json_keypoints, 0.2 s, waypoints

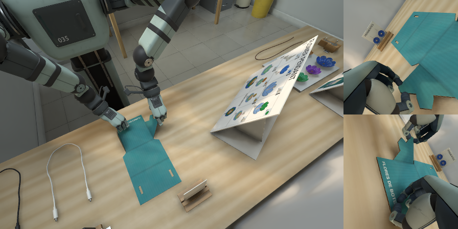R 369 12 0, 1 1 -100, 84 55 1, 0, tips 15 31 90, 16 47 91, 6 36 62, -8 34 56. L 443 154 39, 0 0 -100, -100 2 0, 7, tips 14 -25 90, 15 -52 91, 6 -37 54, -9 -36 48. Base. Camera 805 54 608, -52 24 -82, 47 88 -5
{"right": {"points": [366.8, 11.4, 119.9, 360.1, 6.7, -0.2, 376.9, 17.7, 0.1], "thumb": [14.5, 31.4, 90.2], "index": [15.5, 47.1, 91.2], "middle": [5.7, 36.2, 61.9], "ring": [-8.4, 34.0, 55.7]}, "left": {"points": [443.3, 154.3, 158.6, 429.6, 154.7, 38.7, 456.3, 154.1, 38.6], "thumb": [13.7, -25.4, 90.4], "index": [14.9, -52.0, 91.0], "middle": [5.6, -37.4, 54.1], "ring": [-8.7, -36.0, 48.2]}, "base": [0.0, 0.0, 0.000]}

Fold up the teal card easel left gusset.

{"right": {"points": [366.4, 11.2, 113.7, 357.7, 4.6, -6.4, 377.1, 17.4, -6.2], "thumb": [15.4, 29.8, 91.6], "index": [13.5, 56.0, 97.1], "middle": [5.7, 36.2, 62.0], "ring": [-8.4, 34.2, 55.3]}, "left": {"points": [444.5, 153.2, 158.9, 433.9, 153.4, 38.9, 453.9, 153.0, 38.8], "thumb": [15.7, -32.4, 87.4], "index": [15.9, -46.2, 89.0], "middle": [5.6, -37.3, 53.0], "ring": [-8.7, -36.5, 47.5]}}
